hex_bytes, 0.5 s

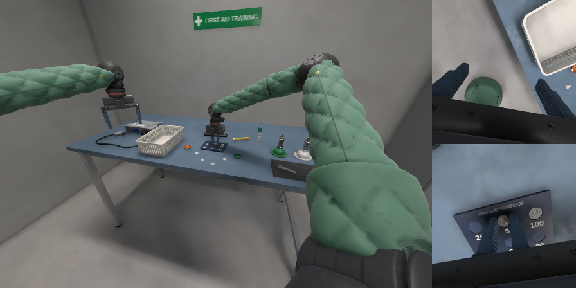R -2 421 841, 0 100 0, 94 0 -33, 19. L -414 223 632, 0 100 0, 81 0 58, 110. Camera 441, 0 46 89, 100 0 0

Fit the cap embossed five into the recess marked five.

7FC7FA8038008007FFB078017FC8008008007FF000
